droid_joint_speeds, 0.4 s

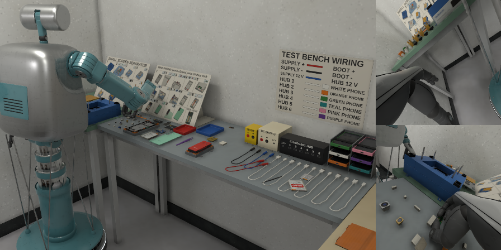R joints 49 25 -41 67 82 -87 -58, 475 -151 797, -29 2 -96, 9 100 0, 4, tips 18 33 106, 18 61 107, 7 43 74. L joints -66 -9 23 129 60 -29 -56, 80 305 720, 0 0 -100, -100 -1 0, 96, tips 15 12 123, 21 -106 124, 4 -106 125. Torso joints 295. Base. Camera -1222 -1401 1543, 83 42 -36, 45 -89 -1

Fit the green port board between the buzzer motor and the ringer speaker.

[0.00, 0.00, 0.00, 0.00, 0.00, 0.00, 0.00, 1.00, 0.001, 0.013, -0.001, -0.001, -0.016, -0.001, 0.000, 0.000, 0.000, 0.00, 0.00, 0.00, 0.00, 0.00, 0.00, 0.00, 0.00, 0.000, 0.000, 0.000, 0.000, 0.000, 0.000, 0.000, 0.000, 0.000, 0.000, 0.000, 0.000, 0.000]
